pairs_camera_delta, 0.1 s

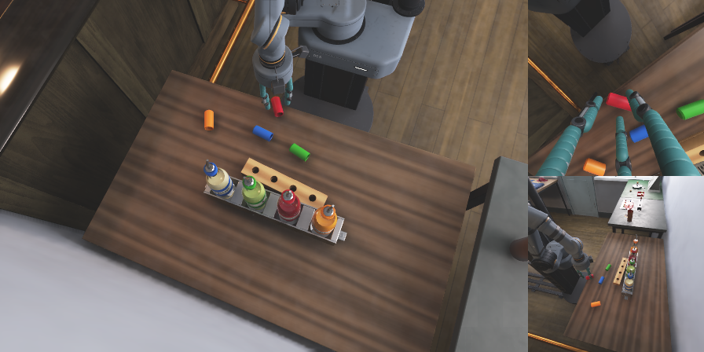R 37 -233 1054, 8 29 95, 95 27 -17, 54. Camera 984, -8 -30 -95

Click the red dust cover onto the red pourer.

position x=+1 y=+5 z=+20 rotation rx=+0.0 ry=-0.2 rz=-0.1
